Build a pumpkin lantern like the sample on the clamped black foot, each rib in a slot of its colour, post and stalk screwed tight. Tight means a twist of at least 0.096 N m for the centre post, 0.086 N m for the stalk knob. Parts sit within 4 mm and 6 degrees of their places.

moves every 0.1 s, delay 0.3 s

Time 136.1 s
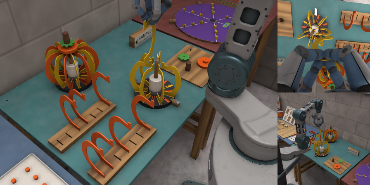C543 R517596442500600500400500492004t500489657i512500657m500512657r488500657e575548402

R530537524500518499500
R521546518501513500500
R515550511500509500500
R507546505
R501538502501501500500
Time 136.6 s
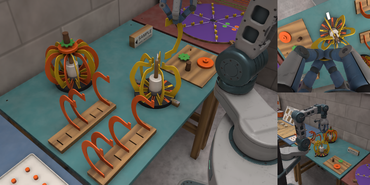C543 R534609455500600500404500526004t500489657i512500657m500512657r488500657e581548401

R497528499
R494521496
R489522494
R487526494
R491524496
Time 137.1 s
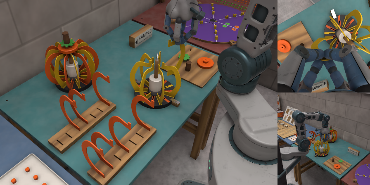C543 R536631457500600500405500532004t500489657i512500657m500512657r488500657e580548403

R496518498
R500509499
hold
hold
R500502501500502500500
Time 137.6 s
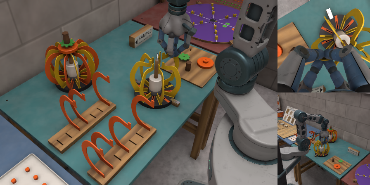C543 R532641455500600500405500532004t500489657i512500657m500512657r488500657e576548405

R500504502500503500500
R500507501
R501509500500501500500
hold
R500502500
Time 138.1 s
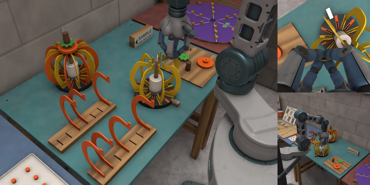C543 R532643455500600500406500534004t500489657i512500657m500512657r488500657e576548406

hold
hold
R500504499t500505497i492500495m500491495r509500495
R500507499501500500500t500501500i499500500m500501500r499500500
R500506499t500498500i502500500m500502500r498500500
R500502499t500496500i504500500m500504500r496500500
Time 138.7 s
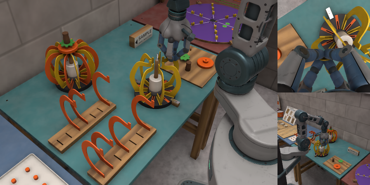C543 R532645455500600500406500535004t500489657i512500657m500512657r488500657e575548407

Rt500492500i507500500m500507500r493500500
Rt500492500i508500500m500507500r493500500
Rt500495500i504500500r496500500
R500499500t500499500m500502500r499500500
R500493500
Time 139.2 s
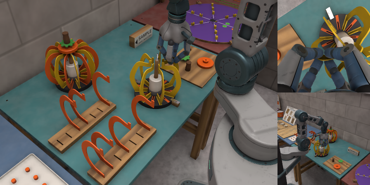C543 R532646455500600501406500535017t500482657i518500657m500518657r481500657e575548407

R499484499
R497474495500503500500
R494467489500507500500
R486468476499515500500
R479475463499522499500e503503482
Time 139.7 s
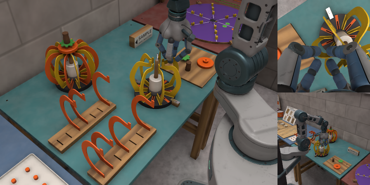C543 R532642455500600501406500535022t500480657i521500657m500521657r479500657e577548404

R474484455499526498500e499504484
R473491452499528497500
R472496452499530497500
R472500452499530496500
R472504452498529495500
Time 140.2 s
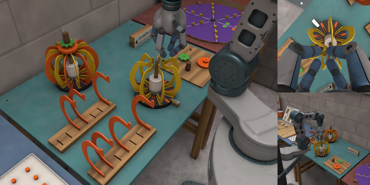C543 R521628435502600501428501569022t500480657i521500657m500521657r479500657e578550394

R473508453497528495500
R475514457496527493500
R478521463495523492500
R485528476495515494500
R493530488496507497500
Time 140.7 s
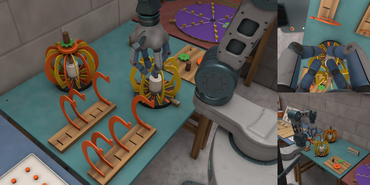C543 R508630412510599496469507595022t500480657i521500657m500521657r479500657e565549387

R499525497498503499500
R500519500
R500511500
hold
hold
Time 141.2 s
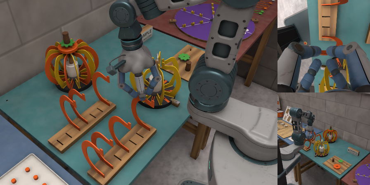C543 R503644403517598487489515598022t500480657i521500657m500521657r479500657e552548388

hold
Rt500504500i496500500m500495500r504500500
hold
Rt500505500m500495500r505500500
Rt500505500i496500500m500495500r505500500
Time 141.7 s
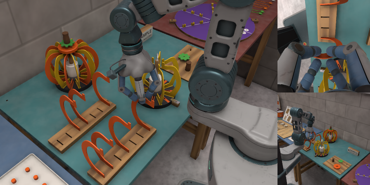C543 R503645403516598487489514598018t500482657i519500657m500519657r481500657e552548388

Rt500505500i496500500m500495500r505500500
Rt500505500i496500500m500495500r505500500
Rt500499500i496500501m500500499r499500500
Rt500503499i497500499m500496498r504500498
Rt500508496i491500495m500489494r511500494
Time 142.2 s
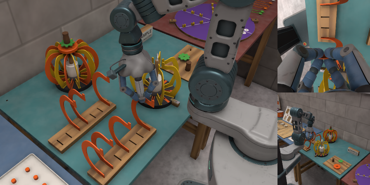C543 R503645403516598487489514598009t500486658i514500658m500514658r485500658e552548388

Rt500512493i485500490m500482490r518500490
R500499500t500512493i484500490m500481489r519500489
R500493500m500482490r518500490
R500485500500499501500r517500490
R502472502503494504500
R505461504505487508500
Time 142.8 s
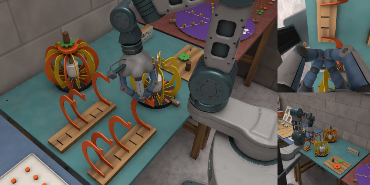C543 R503644403516598487489515598004t500489657i512500656m500512657r488500657e553548388

R511457508506472512500e551508498
R516459513505459512500
R519466516503452508500
R518473516501450503500
R517479515500449500500
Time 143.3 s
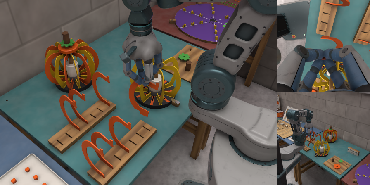C543 R507625407502600499451502587004t500489657i512500656m500512657r488500657e574551386

R517481516500450499500
R518483516500450499500
R518485516500450499500
R517488516500450499500
R517490516500450500500
